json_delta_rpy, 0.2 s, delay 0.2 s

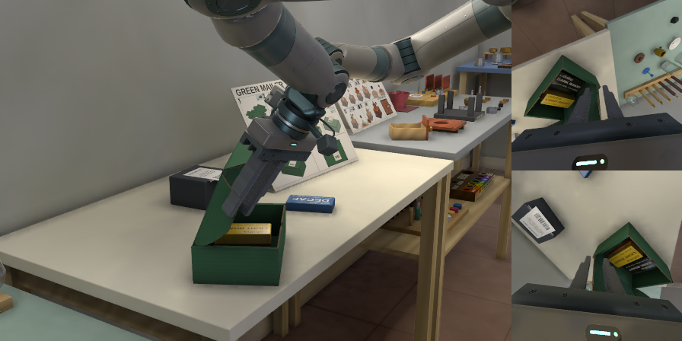R 636 -64 937, 47 27 -84, -74 63 -22, 30. L 550 210 938, 53 5 -85, 30 92 24, 30. Base. Camera 130 1098 1278, 38 -88 -27, -92 -39 -2

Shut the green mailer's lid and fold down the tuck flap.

{"right": {"position": {"x": 0.1, "y": -0.4, "z": 0.1}, "grip": 0.00}, "left": {"position": {"x": -0.4, "y": 0.2, "z": 0.1}, "grip": 0.00}}
